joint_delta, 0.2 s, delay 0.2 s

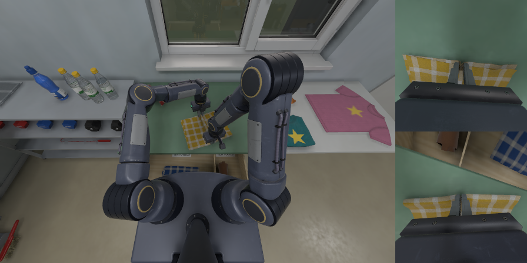R joints -33 48 -19 121 -18 17 14, 371 -85 779, 5 2 -100, -40 92 0, 3. L joints -3 77 38 61 -59 71 -110, 567 -19 780, -5 -2 -100, 34 -94 0, 11. Torso joints 485. Base. Head 0 60. Camera 40 0 1481, 50 0 -87, 0 -100 0

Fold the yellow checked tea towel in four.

R500500500500500500500498 L500498501501501502500496 B500500500
